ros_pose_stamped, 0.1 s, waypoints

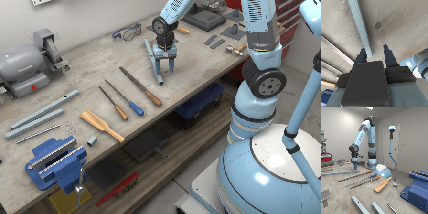R 551 150 54, 0 0 -100, -54 -84 0, 51. Camera -179 901 793, 52 -52 -68, -70 -71 1
pose: {position: {x: 0.5512, y: 0.1504, z: 0.0537}, orientation: {x: 0.959, y: -0.282, z: -0.002, w: 0.000}}
gripper: {position: 0.0515}

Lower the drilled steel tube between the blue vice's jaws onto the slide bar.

pose: {position: {x: 0.5804, y: 0.1453, z: 0.0664}, orientation: {x: 0.959, y: -0.283, z: -0.002, w: 0.001}}
